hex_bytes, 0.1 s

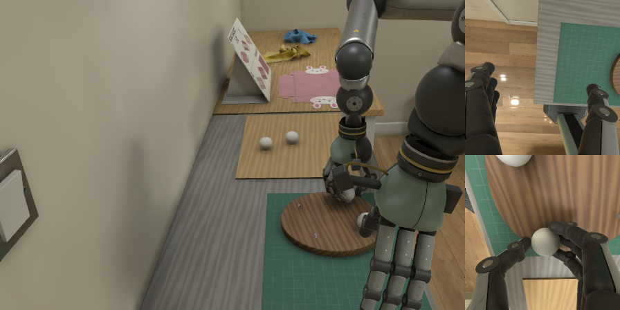R 237 568 891, -1 100 0, -100 -1 4, 39, tips 0 -25 144, 23 17 145, 0 32 147, -23 21 146. L 160 396 442, -26 97 4, 11 -1 99, 126, tips 0 76 145, 23 -74 147, 0 -74 147, -23 -74 147. Base. Camera 617, -3 45 89, 100 7 0

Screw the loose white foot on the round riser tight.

7FE8058038028006AEAD58007EC8008008187FF8008137FF800821802800800800800800800000800800800800800800800800800800800800800800800
